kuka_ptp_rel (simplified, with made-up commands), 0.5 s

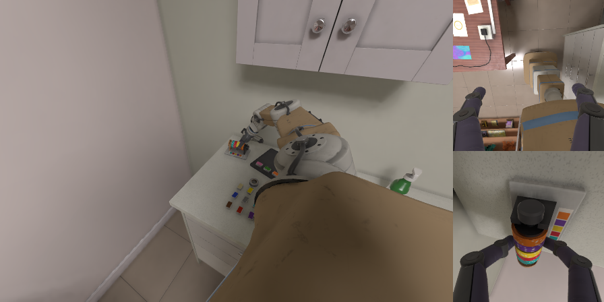R joints 58 76 -91 37 -29 26 -28, 363 -776 57, 50 -14 -85, -9 97 -21, 36, tips 0 -26 145, 0 27 146. L joints 158 13 -116 95 -83 64 -110, 304 166 456, 0 0 -100, 0 -100 0, 126, tips 0 75 146, 0 -74 147. Torso joints 639. Base. Head -61 38. Camera 57 -79 611, 38 -68 -62, -87 -49 0

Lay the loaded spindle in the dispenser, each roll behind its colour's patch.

R: PTP_REL {A1 -0.98, A2 -0.90, A3 -0.05, A4 -1.57, A5 0.91, A6 0.89, A7 0.29}
R: GRIP(21.4)
